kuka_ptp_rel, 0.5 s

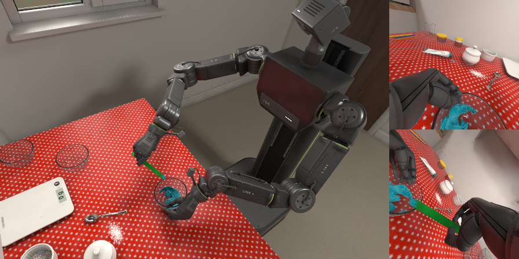R joints 70 35 -70 89 -139 57 -155, 666 -122 128, 30 -12 -95, 85 49 21, 7, tips 15 24 91, 15 50 92, 5 38 52, -9 36 47, -18 35 43. L joints 39 13 -41 86 5 -63 108, 662 41 51, 44 -63 -64, -72 -68 17, 0, tips 13 -32 105, 20 -42 106, 4 -43 105, -11 -40 102, -23 -40 92. Torso joints 621. Camera 846 362 818, -45 -54 -71, -82 57 8

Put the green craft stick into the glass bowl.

R: PTP_REL {A1 2.44, A2 -4.77, A3 -10.18, A4 -1.91, A5 -7.51, A6 -5.35, A7 5.05}
R: GRIP(0.0)
L: PTP_REL {A1 0.02, A2 0.01, A3 0.01, A4 0.08, A5 0.01, A6 -0.08, A7 -0.01}
